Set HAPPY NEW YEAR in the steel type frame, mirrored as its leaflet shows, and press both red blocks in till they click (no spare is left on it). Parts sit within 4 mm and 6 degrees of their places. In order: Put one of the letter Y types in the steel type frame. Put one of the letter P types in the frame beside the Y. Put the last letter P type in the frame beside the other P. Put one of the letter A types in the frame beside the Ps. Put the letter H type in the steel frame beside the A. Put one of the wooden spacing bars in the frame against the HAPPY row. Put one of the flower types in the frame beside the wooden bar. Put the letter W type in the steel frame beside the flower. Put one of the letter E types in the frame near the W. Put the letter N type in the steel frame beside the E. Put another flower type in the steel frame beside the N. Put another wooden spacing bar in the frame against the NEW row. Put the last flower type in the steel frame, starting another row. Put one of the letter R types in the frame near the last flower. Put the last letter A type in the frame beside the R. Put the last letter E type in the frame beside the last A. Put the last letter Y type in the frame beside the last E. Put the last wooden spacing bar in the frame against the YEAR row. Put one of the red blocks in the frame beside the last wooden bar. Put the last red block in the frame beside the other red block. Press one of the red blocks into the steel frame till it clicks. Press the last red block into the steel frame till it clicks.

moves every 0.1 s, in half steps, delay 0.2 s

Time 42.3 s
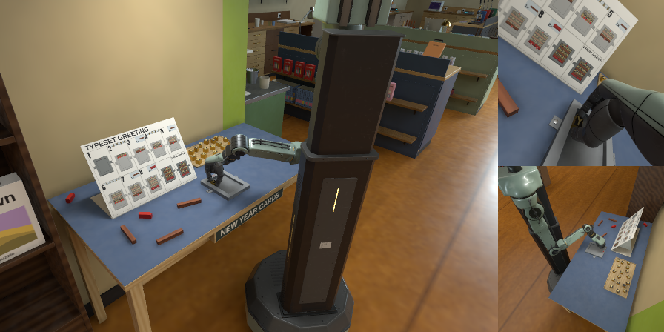C531 R472696550496600503427495569015t520532649i520580650m508554576r486552568e582654552

R497480550500482498500m500498509r500499506
R495494575501470498500m500500508r500499506
R495500585500468500500m500501505r501498505
R495500585500468502500m500500503r501498505
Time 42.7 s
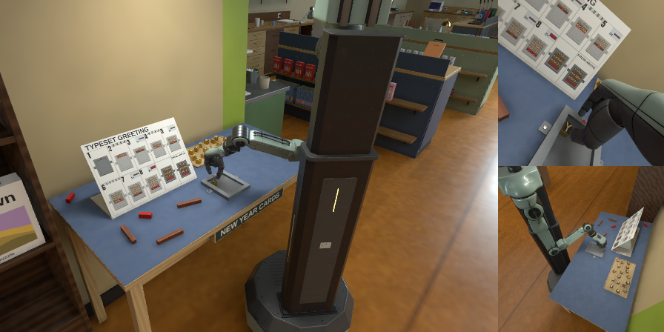C531 R471690558497600502420496560017t520531649i520582650m508551584r486551574e584654552

R495500583500468502500m499500503
R495500583502468501500
R493500586502468501500m500501501
R494500588500466502500
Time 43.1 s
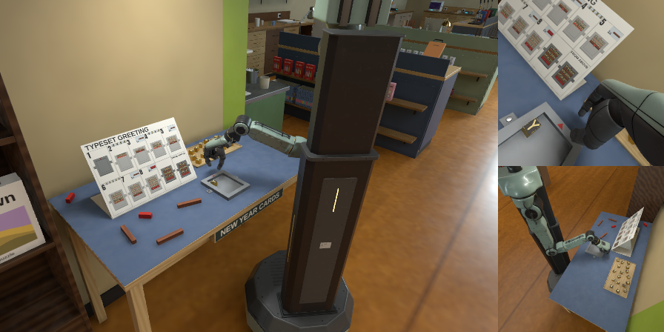C531 R470690577496600501408496538017t520531649i520582650m508552589r487548579e583654552

R493500592500464502500
R493500596502464500500
R494500598502462500500
R492500600502462500500
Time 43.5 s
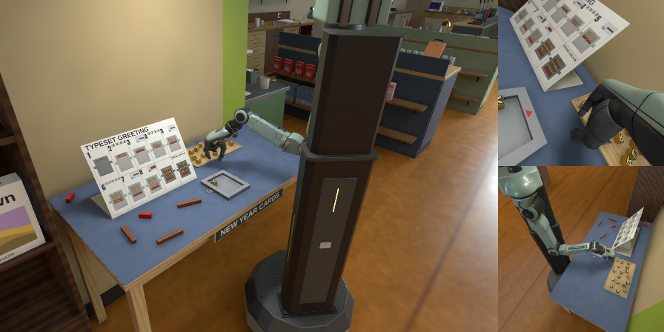C531 R468690597495600500401495512017t520531649i520582650m508552589r487548580e573653559

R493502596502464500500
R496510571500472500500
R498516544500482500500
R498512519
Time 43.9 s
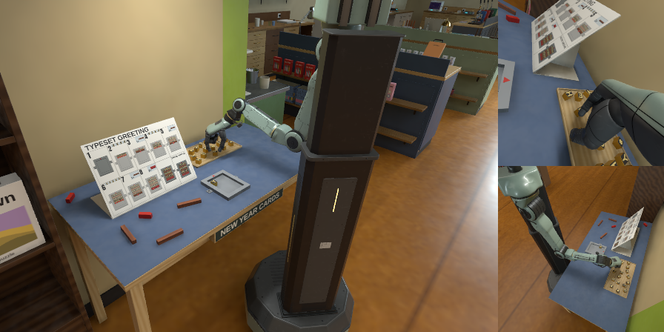C531 R467691618495600499401495484017t520531649i520582650m508552589r487548580e561649573

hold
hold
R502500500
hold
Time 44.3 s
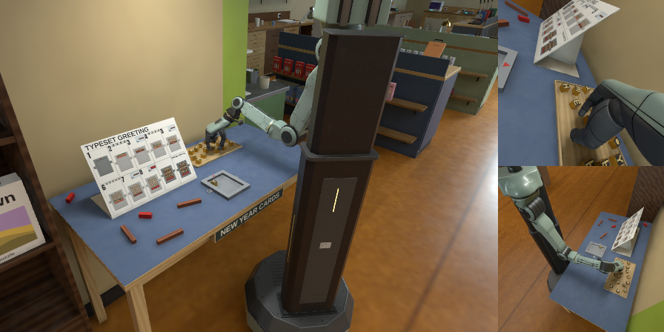C531 R466693622495600499402495479017t520531649i520582650m508552589r487548580e560648575

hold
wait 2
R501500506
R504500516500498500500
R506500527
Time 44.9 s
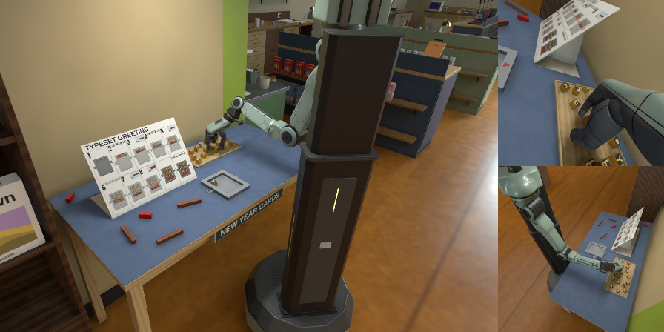C531 R467693622495600499402495479017t520531649i520582650m508552589r487548580e560648575

R508500533
R506500527
R502498518502498500500
R502500508
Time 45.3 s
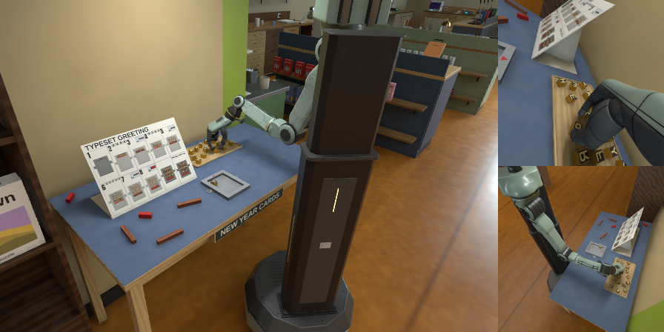C531 R468693628495600499403495478017t520531649i520582650m508552589r487548580e558647579

hold
hold
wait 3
R498498499
hold
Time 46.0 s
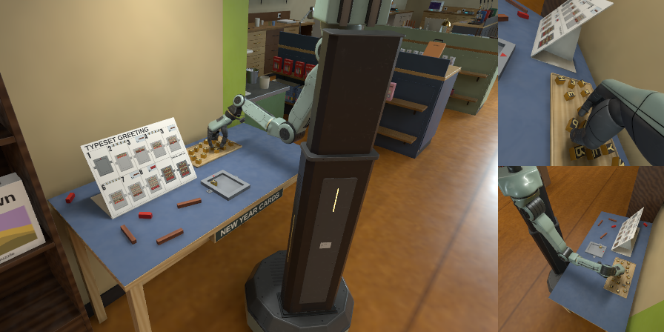C531 R468693629496600499403495477017t520531649i520582650m508552589r487548580e558647580

hold
hold
R500518500500498498500
R500532500
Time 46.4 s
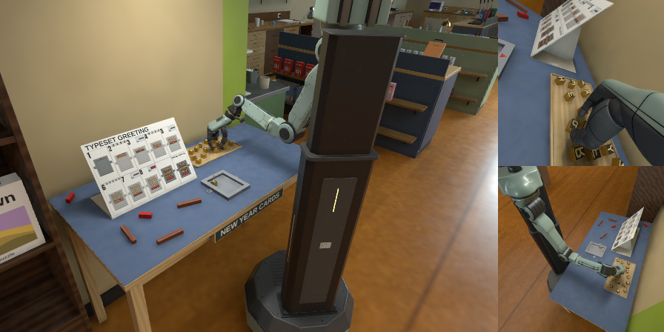C531 R468693629496600499403496477017t520531649i520582650m508552589r487548580e558647580

R500528500500498500500
R500518500
hold
R502502500
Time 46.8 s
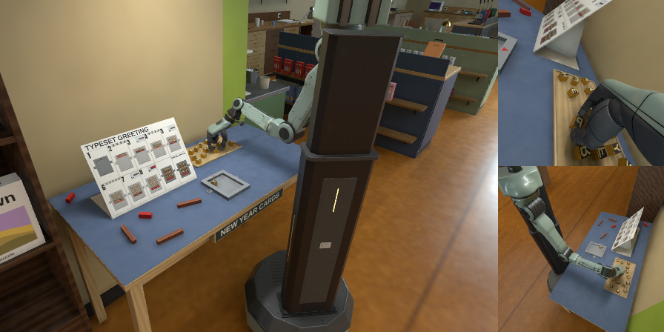C531 R468699629496600499403496476017t520531649i520582650m508552589r487548580e558647580

hold
hold
Rt500502500i501497500
Rt500505500i501494500
Ri501494500
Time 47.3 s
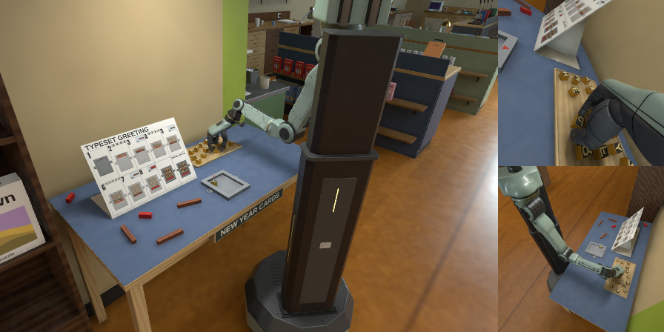C531 R468699629496600499403496476017t520531649i520582650m508552589r487548580e558647580

Rt499504500i500494500
Rt500504500i500499500
R502500501t500504499i500494498r500500499
Rt501509498i502489497m500500497r500500497
R500498500t501513496i502485495m500500496r500500496
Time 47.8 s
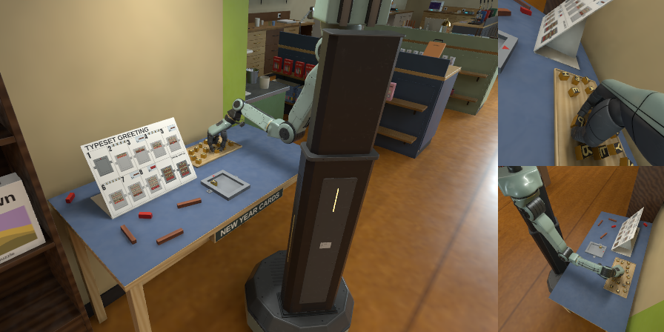C531 R468699629496600499403496476010t519535649i521577651m508552589r487548580e558647580

R500486500i502486496
R500470500t501514496i502486496m500500496r500500497
R501458496500502500500m500500496r500500497
R501454487500504500500m500500496r500500497
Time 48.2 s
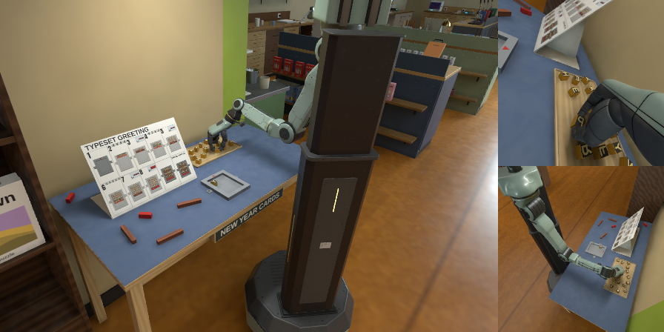C531 R468697629496600499403496476009t519536649i521575650m508553586r487548576e558647580

R503470467500512500500t502514496m500500496r500501497
R505490443500522500500m500500496r500501497
R509498414498532500500
R510500393498540500500m500500497r500501497
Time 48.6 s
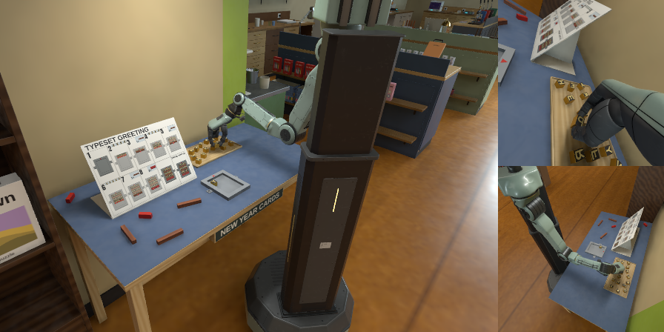C531 R469690624496600500402496483009t519536648i521575650m508553580r487549572e562649573

R510500391500542500500
R511498397500540500500m500501498
R509500404500536500500r499502499
R508500412500534500500
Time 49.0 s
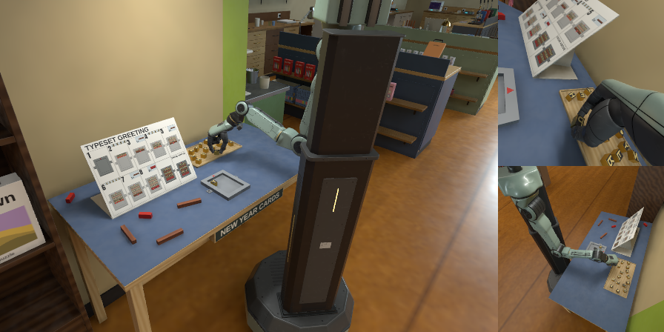C531 R471689602496600501401496513009t520536648i521575650m509553577r487550568e576654557

R507500416500532500500
R508500418498530500500
R508500418498530500500
R508500420498532500500
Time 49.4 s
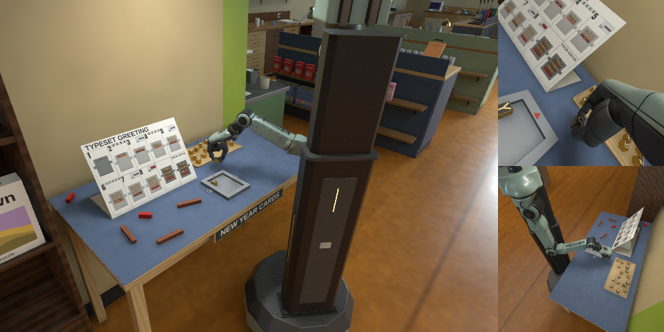C531 R473689582496600502408496538009t520536648i521575650m509554576r486552568e586654552

R508500420498532500500
R506500419498530499500
R506504427500528498500
R504512448500520498500
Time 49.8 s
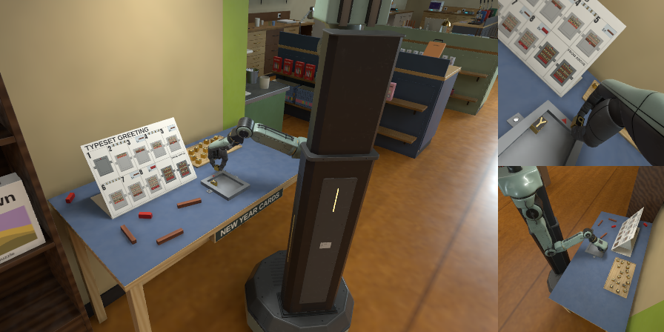C531 R475689564496600503420495559009t520536648i521575650m509554576r486552568e587654552

R501516469498512499500
R501510487
hold
hold
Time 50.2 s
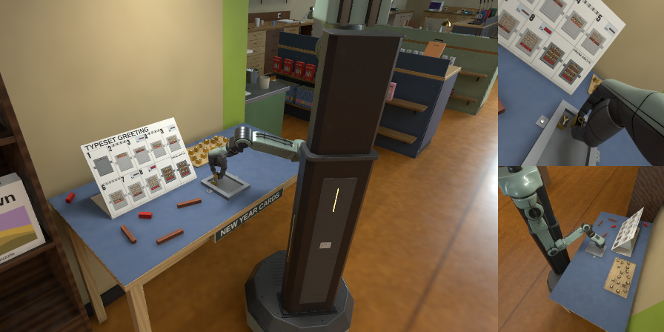C531 R475692554497600503429495570009t520536648i521575650m509554576r486552568e584654552

hold
R500508500
R499518502
R499528504
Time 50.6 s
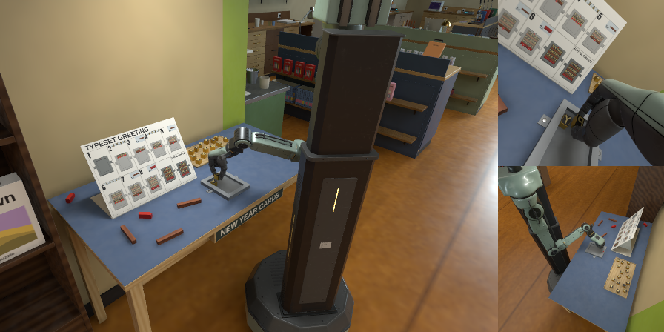C531 R476692554497600503428496570009t520536648i521575650m509554576r486552568e584654552

R500530502500498502500
R500520498
R497508497
R495502497
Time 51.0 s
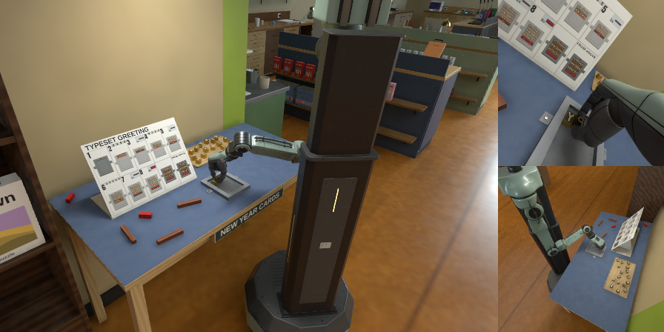C531 R476698554497600503428496569009t520536648i521575650m509554576r486552568e586654553

hold
R500498498
R500498498
hold
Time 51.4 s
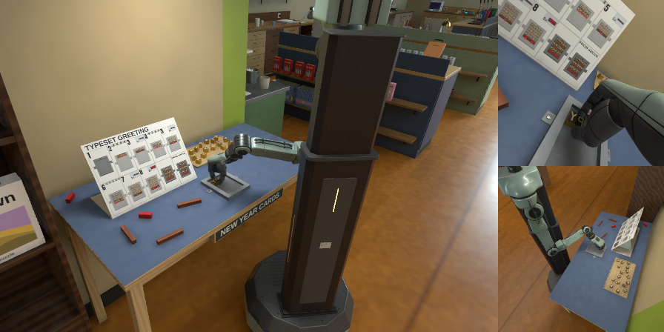C531 R475699554497600503428496569009t519536648i521575650m509554576r486552568e585654552

hold
Rt501507498i501493498
R500500500t501500500i500499500
Rt500499500i500501500
hold
Rt500499500i500501500
R500498500i500501500
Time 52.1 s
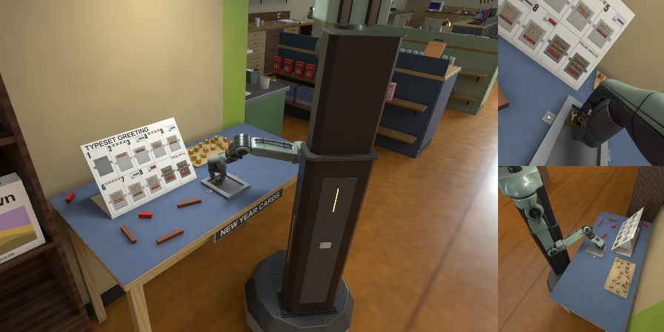C531 R475699554497600503428496569012t519534649i521577650m509554576r486552568e585654552

R500486500t500496500i499505500m500500501r500500501
R500470500m500501504r500498505
R497462507m500500506r500499506
R495462515500504500500m499499509r500499506
R488478538500510498500r501499506
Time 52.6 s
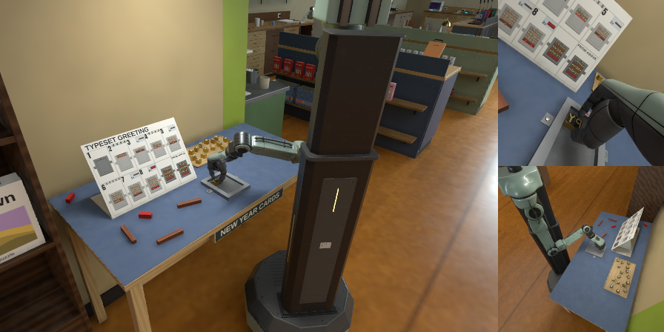C531 R475694554497600503428496569018t519531649i520582650m509554578r486551571e584654552

R479494562500514498500m500501504r501498505
R469500589500518500500m500500503r500498504
R464500609502522500500r500499502
R462500618502524500500
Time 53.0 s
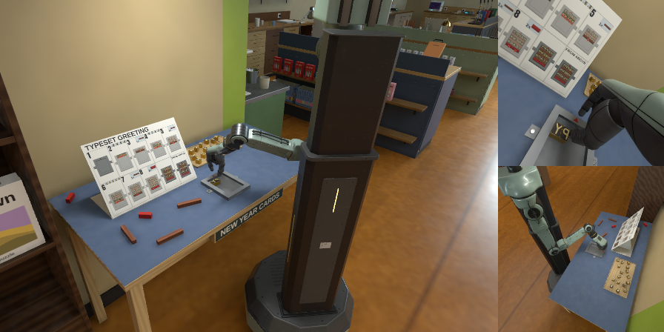C531 R471690564498600502434497575019t519530649i520583650m508553586r487549578e578654552

R460500620502526501500m500500502
R459498622502526501500m500500502
R460498622502526501500
R460500622502526501500
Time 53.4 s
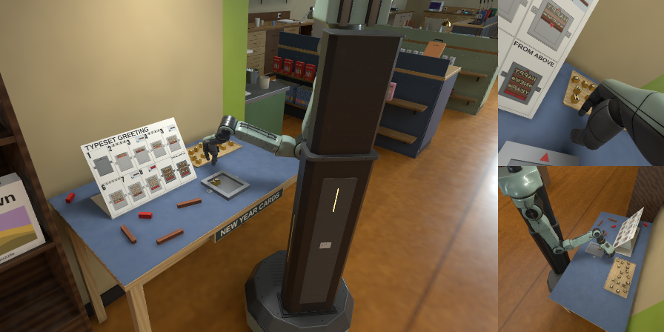C531 R463690591498600503449497586018t519530649i520583650m508553589r487548579e564652555

R459500622502526500500
R459498622504526499500
R460498620504524501500
R465500605502522501500
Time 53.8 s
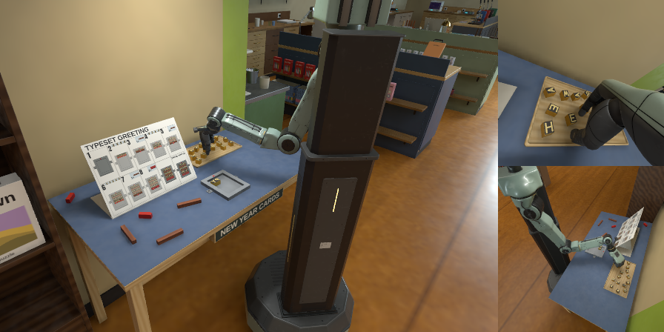C531 R454691618499600502466497594018t519530649i520583650m508553590r487548579e547646565

R471502587502518501500
R479510562502514501500
R488516536502508501500
R495512515
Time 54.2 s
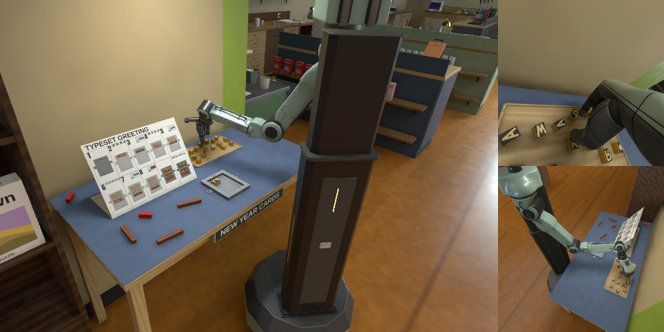C531 R447691640500600503481497598018t519530649i520583650m508553590r487548579e534638575

hold
hold
hold
R498512499
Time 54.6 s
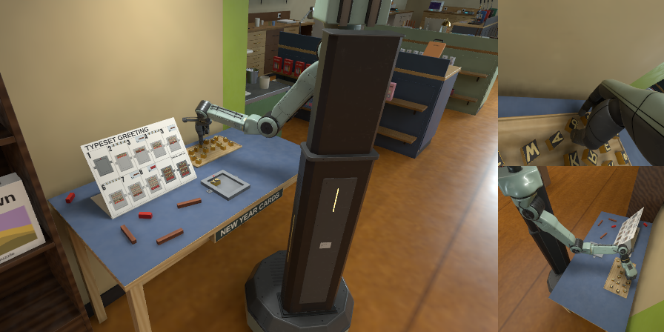C531 R446693643500600504483496599018t519530649i520583650m508553590r487548579e533638575

R498524499500502502500
R498524500
R500516500
R500506500
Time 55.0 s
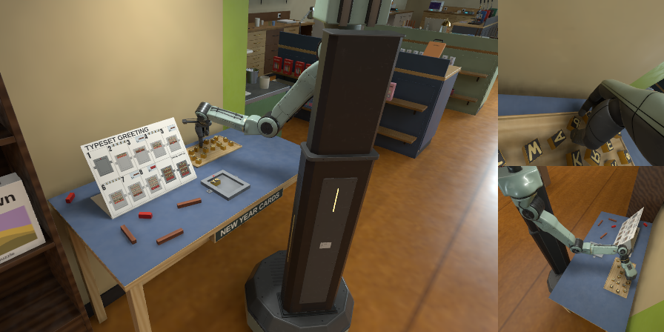C531 R445697643499600504484496599018t519530649i520583650m508553590r487548579e533638575

hold
hold
R500500498t501502500i501496500
Rt501505500i501493500
hold
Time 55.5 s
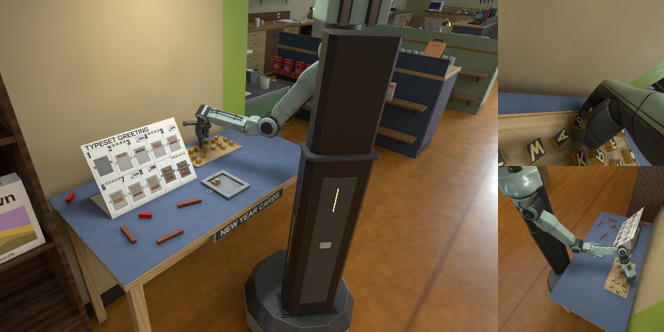C531 R445698643499600504484496599018t519530649i520582650m508553590r487548579e533638575

R502500500t500504500i501493500
Rt500504500i500499499
Rt500502499i500495498
Rt500508498i501490497m500500497r500500497
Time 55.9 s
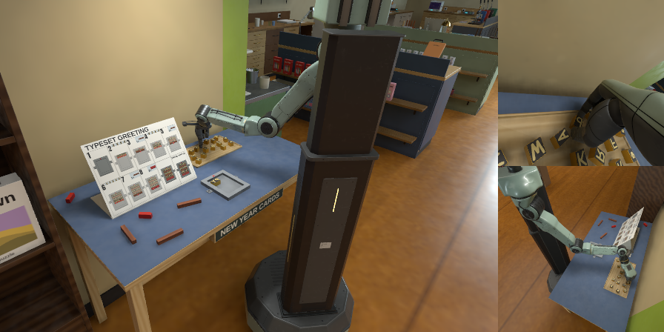C531 R445698643499600504484496599011t520534649i521576651m508553590r487548579e533638575

R500498500t501512496i502485496m500499496r500500496
R500484500t501513496
R500470500t501514496m500500496r500500497
R501458496m500500496r500500497
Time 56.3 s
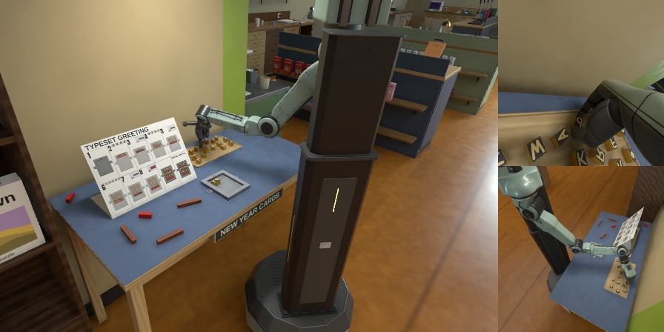C531 R445698643499600504484496599009t520535648i521574650m508552587r487548576e534638575

R506454488500498498500m500500496r500500497
R513468468500492498500m500500496r500501497
R523490448500488500500m500500496r500501497
R533500421500484500500
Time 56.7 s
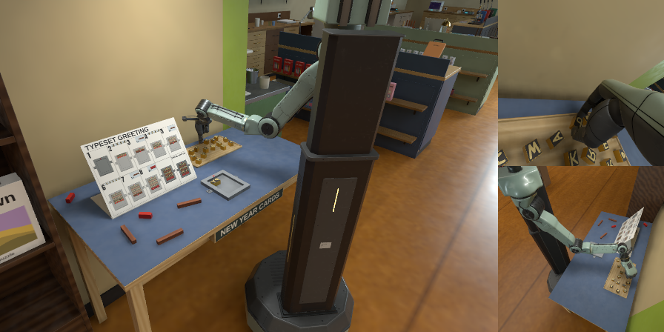C531 R446689641499600504483496598009t519535648i521574650m508552582r487548573e536640573

R540500398500478500500t502514497m500500497r500501497
R546500387500476500500
R547500384500476498500m500501498r500501498
R547502382500474498500
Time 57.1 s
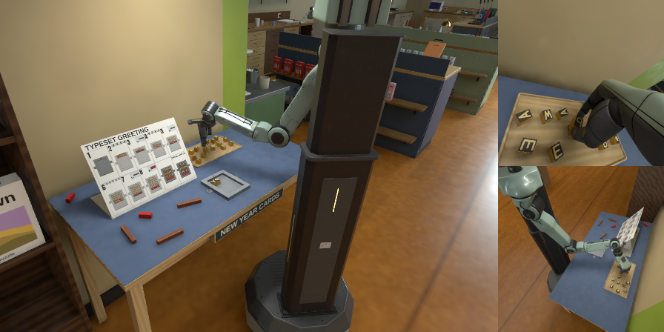C531 R454688622498600505469495595009t519535648i521574650m508553578r487550569e551648563

R547502382498474499500m500501499r500501499
R547502382498474499500
R547502382498474499500
R547502382498474499500
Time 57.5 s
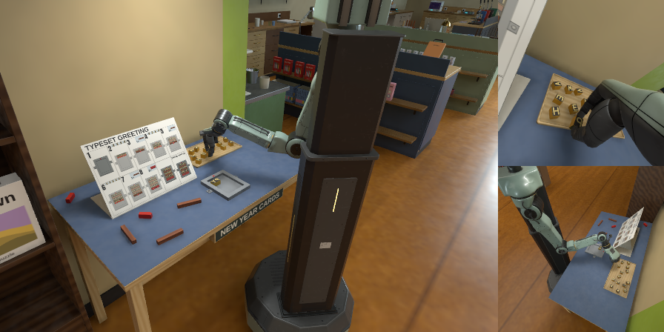C531 R464688596497600505451494587009t520535648i521574650m508554576r487551567e569653554

R545502385498474499500
R540502398498478499500
R534502414498482500500
R523510439498486500500
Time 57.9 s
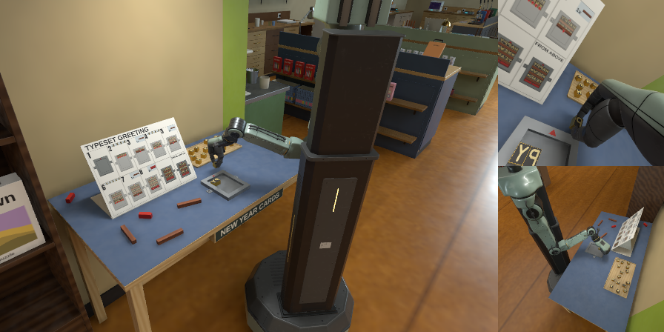C531 R474688570497600505435494576010t520535648i521574650m508554576r487551567e584654552

R514518464498492499500
R507512484
R501504496
hold
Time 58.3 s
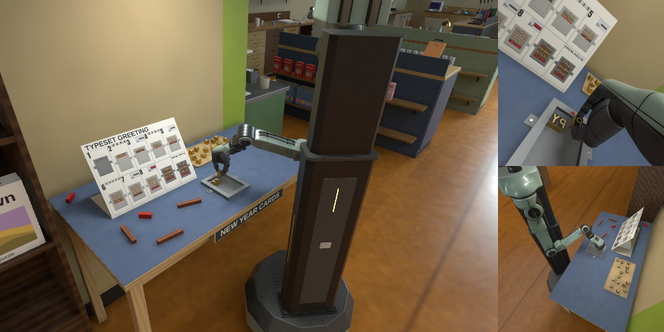C531 R479691558497600504429494570010t520535648i521574650m508554576r487551567e588654553

hold
R500508500498498500500
R500518500
R500526500
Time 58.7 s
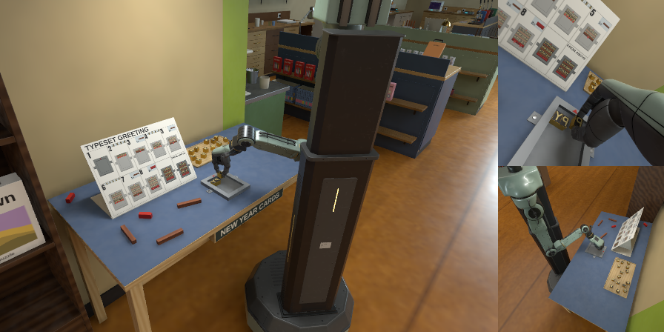C531 R479691558497600504429495570010t520535648i521574650m508554576r487551567e589654553

R498530499
R498520499
R497508497
R497500497
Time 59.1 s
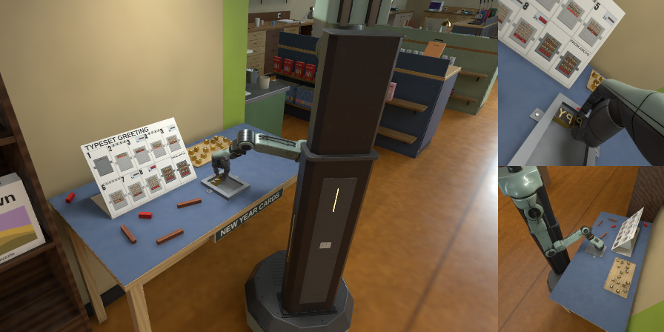C531 R479697558497600503429496570010t520535648i521574650m508554576r487551567e589654553

hold
R500498498
hold
R498500499
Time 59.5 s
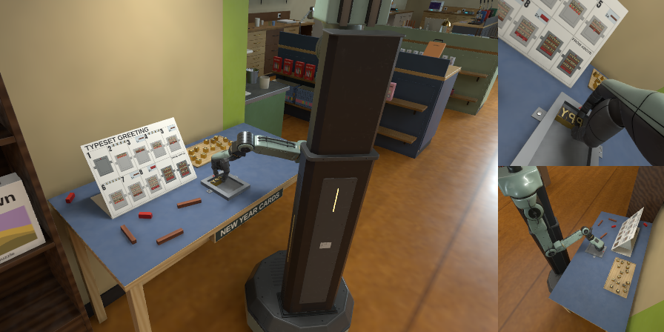C531 R478698558497600503429495570010t519535648i521574650m508554576r487551567e589654553

hold
hold
R500500498t502510498i501491498
R500502498t501503499i501497499
Rt500499500i500500499
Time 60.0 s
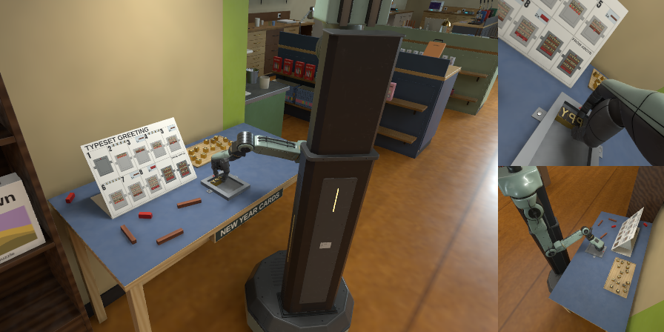C531 R478698558497600503429495570010t519535648i521575650m508554576r487551567e589654553

Ri500500499
Rt500499500i500501500
R500496500t500499500
R500482500t500497500i499503500
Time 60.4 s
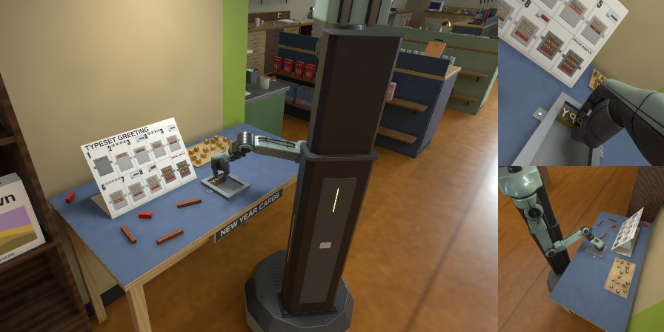C531 R478698557496600503429495570012t519534649i521576650m508554576r487551567e589654553

R500468502t500496500i499504500
R497466505500494498500t500497500m500500502r500499502
R494472512501486498500t501499500m500501505r500498506
R487484524505472497500i500501500m500500507r500499506
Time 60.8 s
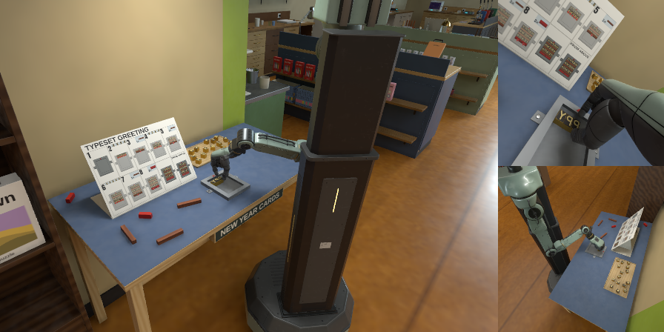C531 R478692558497600503427496569018t518530649i520580650m508554576r487551568e588654553

R479496536509458494500r500499507
R476500540511452493500m500499507r500499506
R476500540511450495500m500498505r500499505
R476500538512450497500m499499505
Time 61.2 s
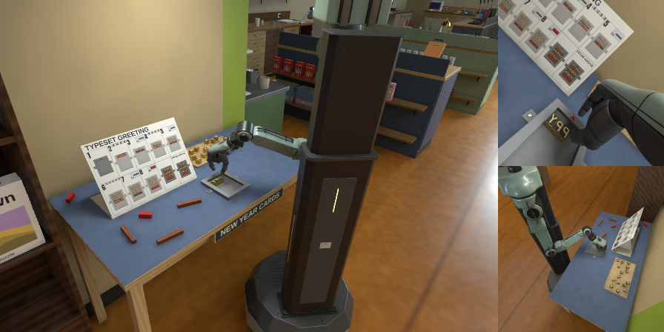C531 R474690565500600508411496545018t519530649i520582650m508553584r487549576e587654552

R474500539512452499500r500500502
R472500539512452499500
R470500540512450499500
R466500541513450501500
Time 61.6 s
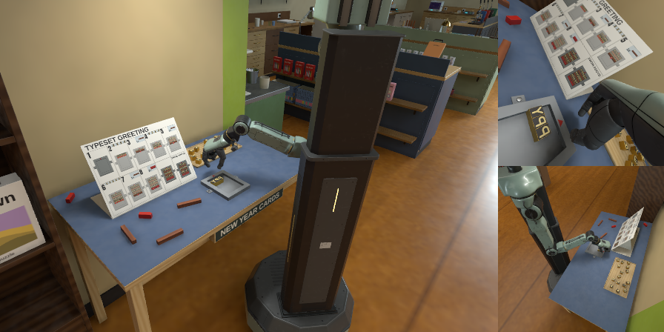C531 R468690574497599516400496508018t519530649i520582650m508552589r487549580e582654552

R466500541513450503500
R465500543513450505500
R461500544512450506500
R457502545512450506500
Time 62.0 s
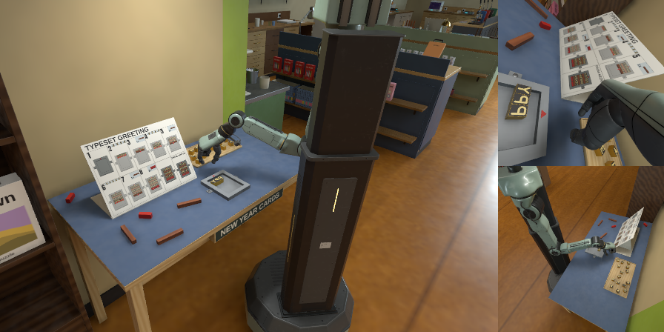C531 R460690583488596523405495469018t519530649i520582650m508552589r487549580e573654556

R452502548512448506500
R449500553510446508500
R449500553510446510500
R450500551509448510500
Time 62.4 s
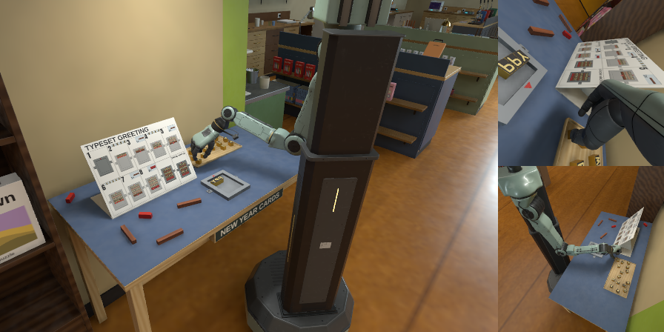C531 R449691594473593523425495434018t519530649i520582650m508552589r487549580e559650565

R450500551507452511500
R454500548506456509500
R458500542506462507500
R461500538504466507500
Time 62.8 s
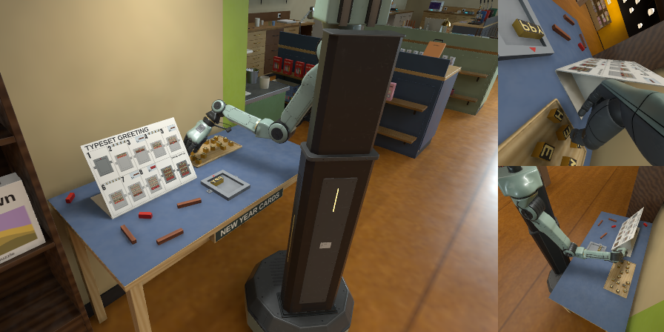C531 R437691605459590516455495411018t519530649i520582650m508552589r487549580e542641579

R468504532502470508500
R475512526501478506500
R484516518501484504500
R492510508
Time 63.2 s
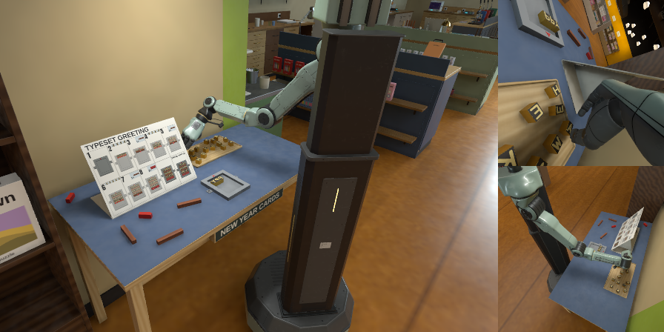C531 R429692612451587507477495403018t519530649i520582650m508552589r487549580e530630590

hold
hold
R501512498502502500500
R501524498
